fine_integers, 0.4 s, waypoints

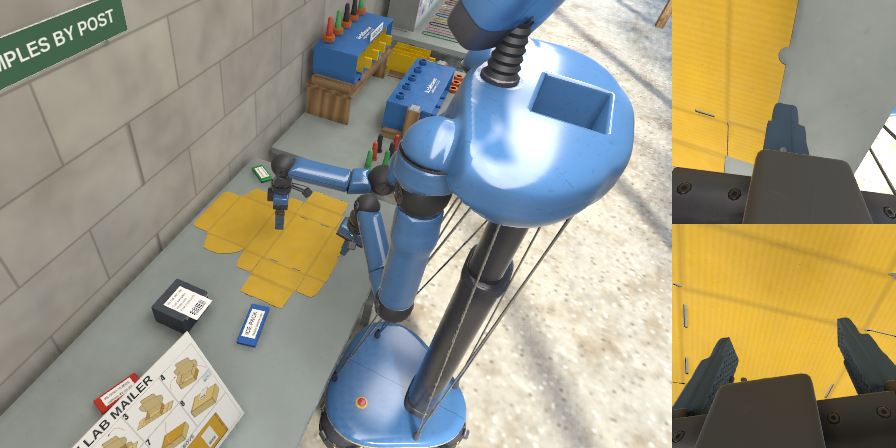R 573 -29 94, 3 0 -100, 48 -88 1, 94. L 309 -7 90, 21 2 -98, -98 -7 -21, 0. Base. Camera -37 954 1207, 27 -66 -70, -88 -46 9
57344,-2869,9368,30394,7818,484,9400,30900,-745,8992,-21799,20254,-2075,0,0,0,0

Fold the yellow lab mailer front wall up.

57344,-2869,5768,30394,7818,492,9400,30900,-745,5392,-21800,20250,-2094,23,-1,53,2
